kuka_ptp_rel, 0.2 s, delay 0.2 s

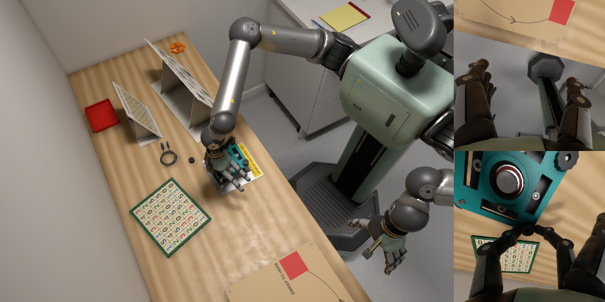R joints 119 28 -134 88 -59 29 37, 597 -224 120, -2 6 -100, -36 93 6, 19, tips 0 -22 145, 23 103 128, 0 14 147, -23 103 128. L joints 151 47 -132 120 -78 36 -118, 440 282 278, 0 0 -100, 0 -100 0, 126, tips 0 76 145, 23 -74 147, 0 -74 147, -23 -74 147. Torso joints 697. Base. Camera 888 263 1222, -29 -43 -86, -80 61 -4

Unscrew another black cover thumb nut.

R: PTP_REL {A1 -1.00, A2 -0.52, A3 1.35, A4 -1.19, A5 -2.53, A6 -0.45, A7 -25.12}
R: GRIP(3.9)
L: PTP_REL {A1 -0.04, A2 0.01, A3 0.00, A4 0.03, A5 0.04, A6 -0.05, A7 0.04}
